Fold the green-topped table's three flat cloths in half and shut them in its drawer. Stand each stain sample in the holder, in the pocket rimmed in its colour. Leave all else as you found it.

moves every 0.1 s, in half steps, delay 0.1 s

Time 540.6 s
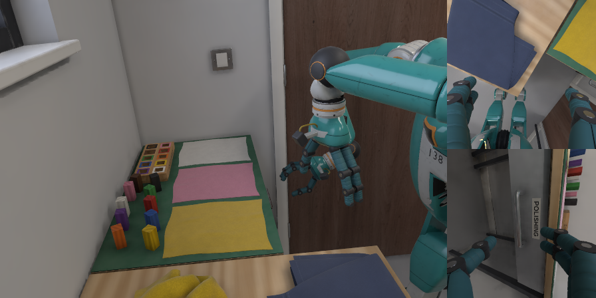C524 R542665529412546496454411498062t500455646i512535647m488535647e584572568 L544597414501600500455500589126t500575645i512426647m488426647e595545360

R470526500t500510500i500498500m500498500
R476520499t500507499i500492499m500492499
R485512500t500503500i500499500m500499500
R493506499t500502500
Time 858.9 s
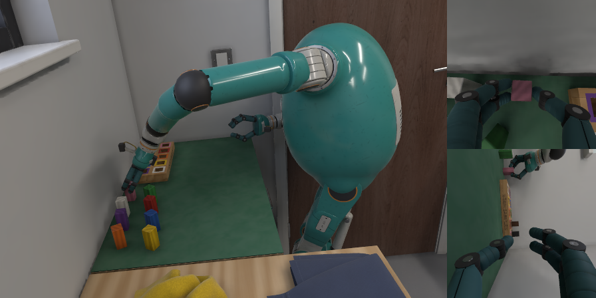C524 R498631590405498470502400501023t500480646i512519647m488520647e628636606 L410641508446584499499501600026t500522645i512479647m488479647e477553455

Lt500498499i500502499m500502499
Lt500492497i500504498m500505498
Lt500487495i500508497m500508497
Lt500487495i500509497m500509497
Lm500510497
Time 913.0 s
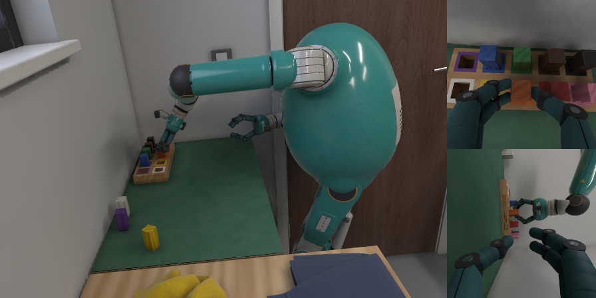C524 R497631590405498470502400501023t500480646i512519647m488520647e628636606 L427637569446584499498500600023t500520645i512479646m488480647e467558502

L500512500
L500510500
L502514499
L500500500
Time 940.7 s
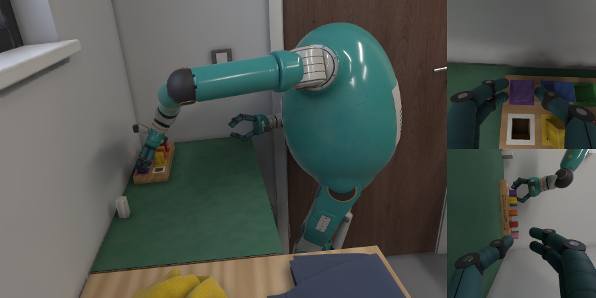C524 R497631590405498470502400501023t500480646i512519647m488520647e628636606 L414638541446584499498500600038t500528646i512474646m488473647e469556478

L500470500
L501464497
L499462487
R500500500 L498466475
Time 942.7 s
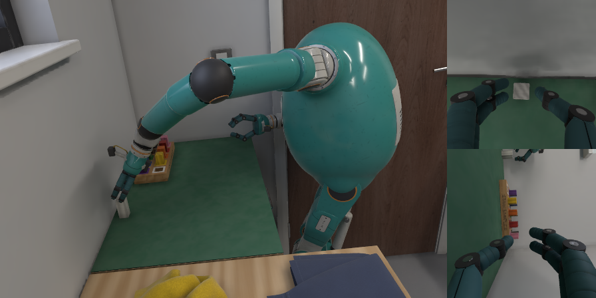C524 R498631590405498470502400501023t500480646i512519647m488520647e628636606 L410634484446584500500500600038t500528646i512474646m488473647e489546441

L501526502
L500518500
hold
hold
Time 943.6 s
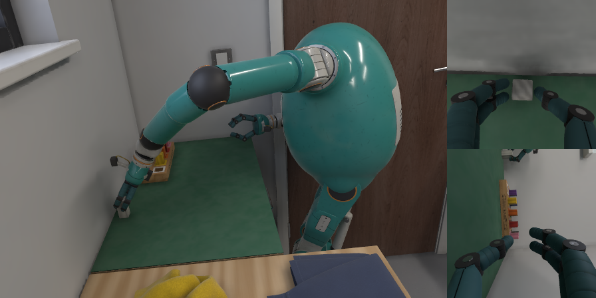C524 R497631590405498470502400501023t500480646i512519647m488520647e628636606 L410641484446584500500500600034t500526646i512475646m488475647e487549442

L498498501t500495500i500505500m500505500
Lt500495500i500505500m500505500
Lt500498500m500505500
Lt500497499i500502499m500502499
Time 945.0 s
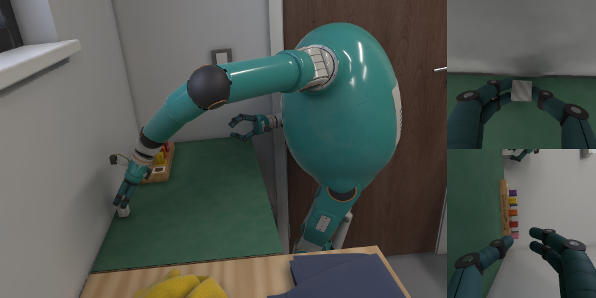C524 R497631590405498470502400501023t500480646i512519647m488520647e628636606 L410639484445584500499500600023t500520645i512480646m488480647e487548442

L501450502
L503444507
L511456526
L517468551500498500500
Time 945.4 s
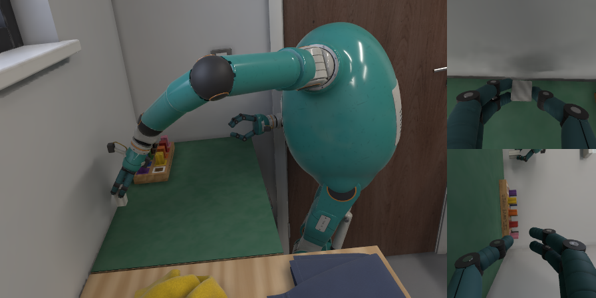C524 R497631590405498470502400501023t500480646i512519647m488520647e628635606 L410629485445584500499499600023t500520645i512480646m488480647e490543441

L522486571
L524494583
L528500586499498498500
L528498586
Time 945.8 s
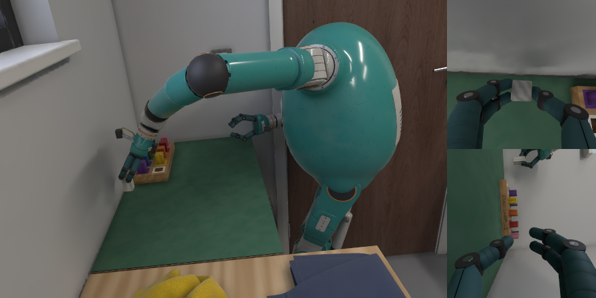C524 R497631590405498470502400501023t500480646i512519647m488520647e628635606 L414625496445584500498499600023t500520645i512480646m488480647e486543445

L528500586500498500500e465506550
L528500586e464504554
L527500584500498500500e466508558
L527498584
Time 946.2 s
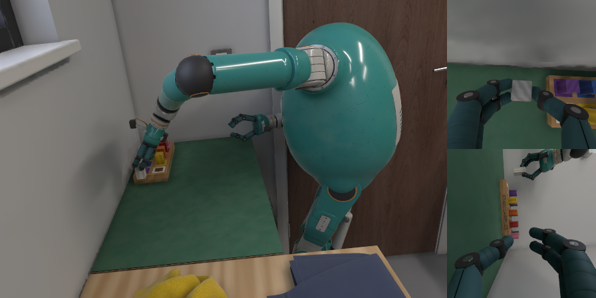C524 R498631590405498470502400501023t500480646i512519647m488520647e628636605 L420625517445584498497500600023t500520645i512480646m488480647e479545455

L529498583500498500500
L526502578
L520508563
L515516546
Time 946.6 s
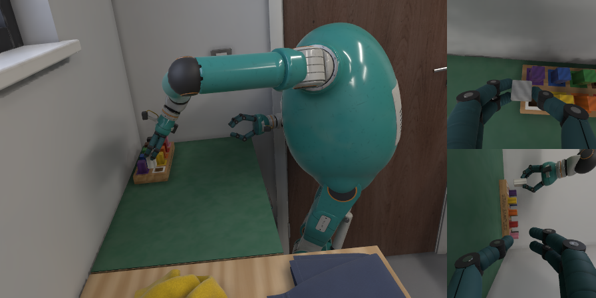C524 R497631590405498470502400501023t500480646i512519647m488520647e628636605 L426624535445584498495500600023t500520645i512480646m488480647e472547468

L509524527
L505528513
L502524504
L500516500
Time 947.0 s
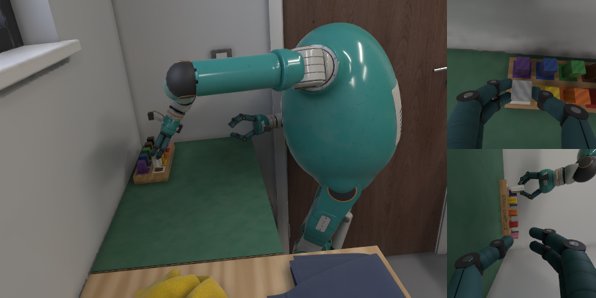C524 R497631590405498470502400501023t500480646i512519647m488520647e628636605 L428629542445584498495500600023t500520645i512480646m488480647e470551475

L500508500
hold
hold
L500500500500498500500
hold
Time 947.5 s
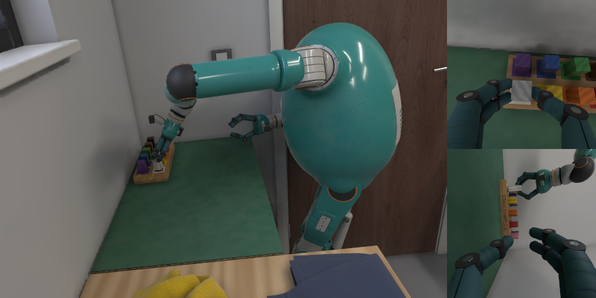C524 R497631590405498470502400501023t500480646i512519647m488520647e628636606 L428631542445584498495500600023t500520645i512480646m488480647e470552475

hold
hold
L499502498501502502500
L499504498
L499506498
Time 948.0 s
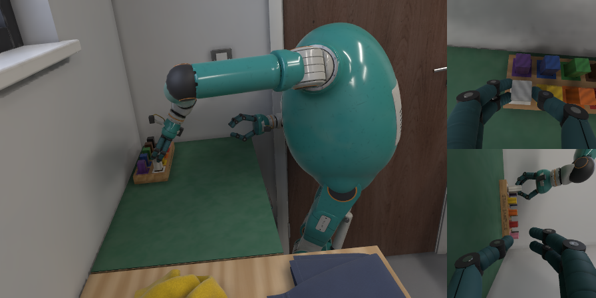C524 R497631590405498470502400501023t500480646i512519647m488520647e628636606 L428631542445583498495500600023t500520645i512480646m488480647e470553475

L500506500
L501508502
L501510502
L500512500e500500504
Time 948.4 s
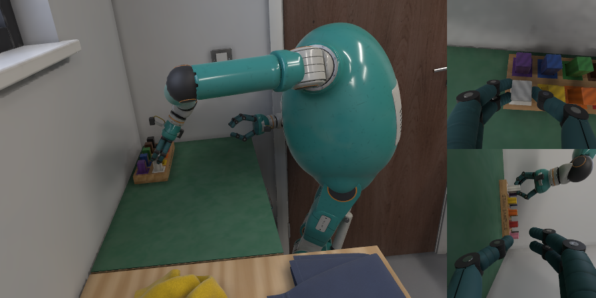C524 R497631590405498470502400501023t500480646i512519647m488520647e628636606 L428633541445583498495500600023t500520645i512480646m488480647e470554475

L500512500
L500510500
L500512500
L499510498
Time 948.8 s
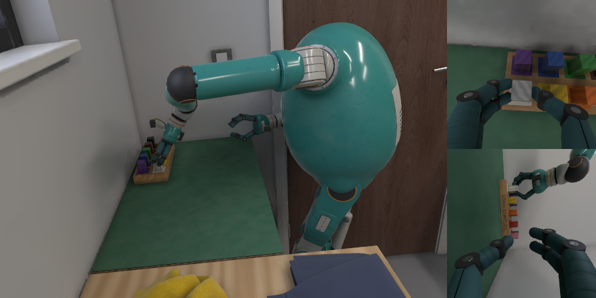C524 R497631590405498470502400501023t500480646i512519647m488520647e628636606 L428635541445583498495500600023t500520645i512480646m488480647e470554476

L500512500
L500512500
L500512500
L500512500
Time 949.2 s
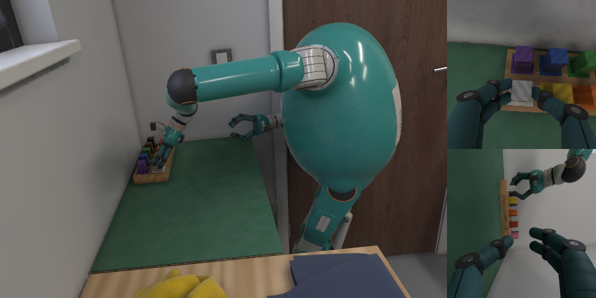C524 R497631590405498470502400501023t500480646i512519647m488520647e628636606 L428638541445583498495499600023t500520645i512480646m488480647e470556476

L500500500
hold
Lt500488496m500511496
hold
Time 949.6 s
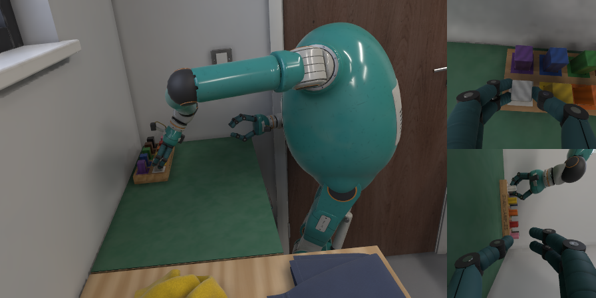C524 R498631590405498470502400501023t500480646i512519647m488520647e628636606 L428638542445583498495500600023t500520645i512480646m488480647e470556476

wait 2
Lt500490497i500508497m500509497
L499500498t500496499i500504499m500504499
Lt500501500i500499500m500499500
Lt500502500i500498500m500498500
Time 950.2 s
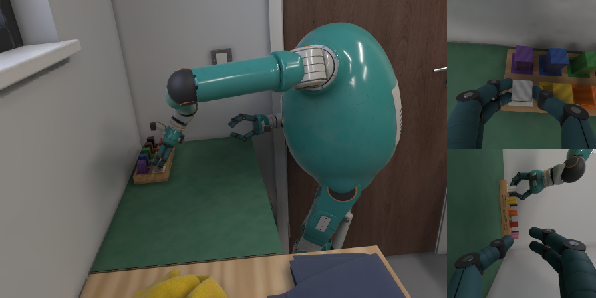C524 R497631590405498470502400501023t500480646i512519647m488520647e628636606 L428638541445583498495499600024t500522645i512480646m488480646e470556476

Lt500502500i500497500m500497500
Lt500503500i500496500m500496500
L500500500t500504500i500495500m500495500
hold
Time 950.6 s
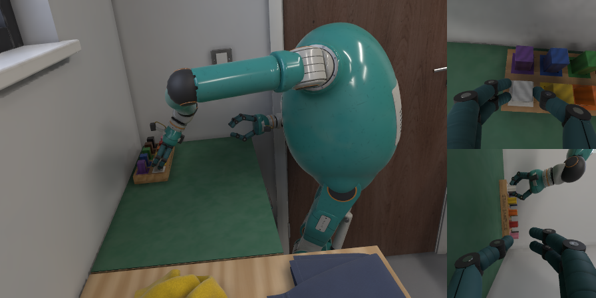C524 R497631590405498470502400501023t500480646i512519647m488520647e628636606 L428638541445583498495500600031t500525646i512477646m488477647e470556476

hold
Lt500501500
Lt500501500
hold
L501500497
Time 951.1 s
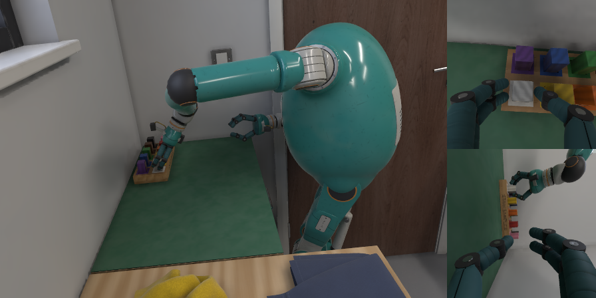C524 R497631590405498470502400501023t500480646i512519647m488520647e628636606 L428638541445583498495499600036t500527646i512474646m488474647e470556476

hold
L500500496
hold
hold
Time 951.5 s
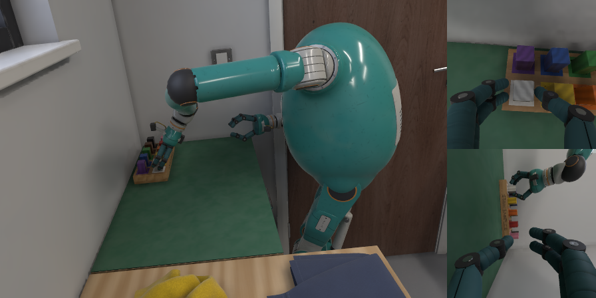C524 R497631590405498470502400501023t500480646i512519647m488520647e628636606 L428638541445583498495499600037t500528646i512474646m488474647e470556476

hold
L500492500
L500482500
L500468500
L503460501
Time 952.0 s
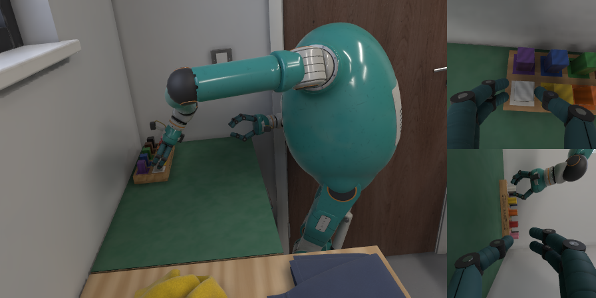C524 R497631590405498470502400501023t500480646i512519647m488520647e628636606 L428637541445583498495499600037t500528646i512474646m488474647e470555475

L512450503
L522444506
L538442508499500498500
L552444510499502498500
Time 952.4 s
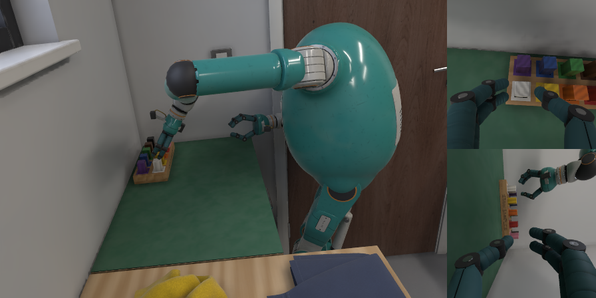C524 R497631590405498470502400501023t500480646i512519647m488520647e628636606 L430627541445583498496499600037t500528646i512474646m488474647e471549473

L555448512
L550456509e502470506
L541464509499500498500
L531470506
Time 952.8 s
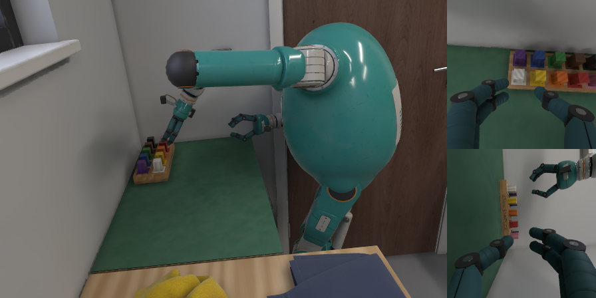C524 R497631590405498470502400501023t500480646i512519647m488520647e628636606 L441614543445584498497500600037t500528646i512474646m488474647e471543473

L521480504
L514488503
L508496503
L501498502500502500500
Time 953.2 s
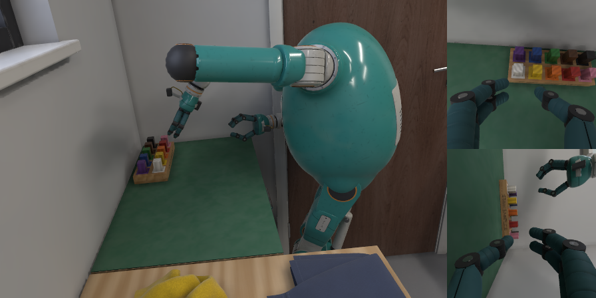C524 R497631590405498470502400501023t500480646i512519647m488520647e628636606 L447610544446584498496500600037t500528646i512474646m488474647e472540474

hold
L500500500
hold
hold
hold
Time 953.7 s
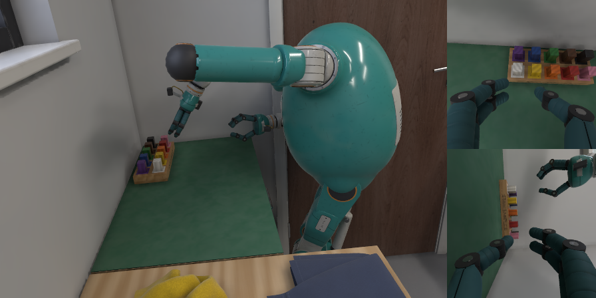C524 R497631590405498470502400501023t500480646i512519647m488520647e628636606 L447609545446584499497500600037t500528646i512474646m488474647e472540474

L498502501
hold
hold
hold
hold
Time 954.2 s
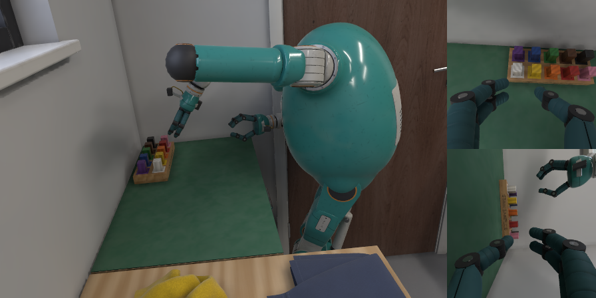C524 R497631590405498470502400501023t500480646i512519647m488520647e628636606 L447610545446584499497500600037t500528646i512474646m488474647e472540474

hold
hold
hold
hold
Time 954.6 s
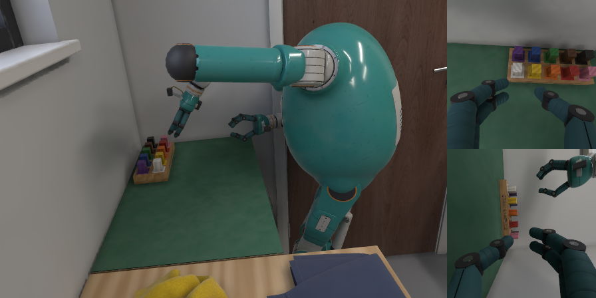C524 R497631590405498470502400501023t500480646i512519647m488520647e628636606 L447610545446584499497500600037t500528646i512474646m488474647e472540474

hold
hold
hold
hold
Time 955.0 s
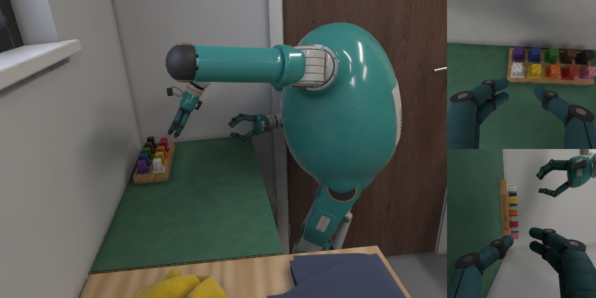C524 R497631590405498470502400501023t500480646i512519647m488520647e628636606 L447610545446584499497500600037t500528646i512474646m488474647e472540474

done
